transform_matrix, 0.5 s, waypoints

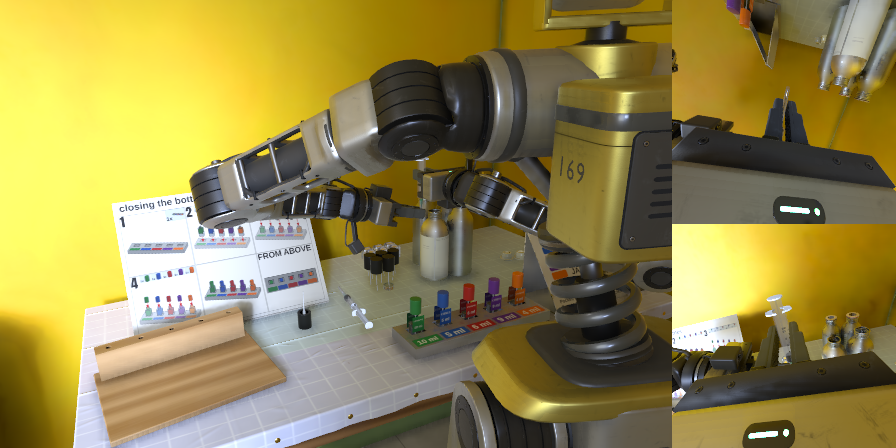R 465 88 1053, 97 25 -2, 25 -97 0, 15. L 468 99 972, 25 -93 -26, 97 26 0, 6. Base. Camera -532 367 1293, 94 -9 -31, -11 -99 -4
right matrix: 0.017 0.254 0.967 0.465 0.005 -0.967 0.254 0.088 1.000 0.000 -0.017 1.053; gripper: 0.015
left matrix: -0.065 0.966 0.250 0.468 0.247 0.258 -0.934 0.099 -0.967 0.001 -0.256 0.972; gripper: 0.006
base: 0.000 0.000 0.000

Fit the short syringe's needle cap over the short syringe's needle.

right matrix: 0.015 0.253 0.967 0.465 0.004 -0.968 0.253 0.088 1.000 0.000 -0.016 1.054; gripper: 0.000
left matrix: -0.069 0.966 0.249 0.468 0.255 0.258 -0.932 0.100 -0.965 -0.001 -0.264 0.972; gripper: 0.032
